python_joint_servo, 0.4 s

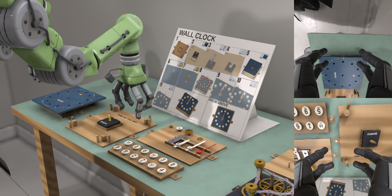R joints -20 -3 34 69 136 125 66, 473 -53 75, 0 1 -100, 0 100 1, 62, tips 18 -45 146, 18 33 134, -18 33 134, -18 -31 132. L joints 34 18 -2 91 128 138 -86, 446 442 95, 0 0 -100, 100 0 0, 80, tips 18 48 147, 18 -48 147, -18 -48 147, -18 47 147. Torso joints 838. Base. Camera -297 -1075 588, 59 73 -35, 76 -64 -6
right.servo_j([-0.349, -0.050, 0.602, 1.206, 2.378, 2.190, 1.149])
right.gripper.move(0.062)
right.move_thumb(0.018, -0.045, 0.146)
right.move_index(0.018, 0.033, 0.134)
right.move_middle(-0.018, 0.033, 0.134)
right.move_ring(-0.018, -0.031, 0.132)
left.servo_j([0.592, 0.320, -0.027, 1.592, 2.230, 2.408, -1.504])
left.gripper.move(0.080)
left.move_thumb(0.018, 0.048, 0.147)
left.move_index(0.018, -0.048, 0.147)
left.move_middle(-0.018, -0.048, 0.147)
left.move_ring(-0.018, 0.047, 0.147)
torso.move(0.838)
base.move(0.000, 0.000, 0.000)

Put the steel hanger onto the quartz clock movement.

right.servo_j([-0.179, -0.046, 0.614, 1.184, 2.376, 2.184, 0.983])
right.gripper.move(0.034)
right.move_thumb(0.018, -0.027, 0.131)
right.move_index(0.018, 0.023, 0.131)
right.move_middle(-0.018, 0.023, 0.131)
right.move_ring(-0.018, -0.021, 0.130)
left.move_ring(-0.018, 0.048, 0.147)
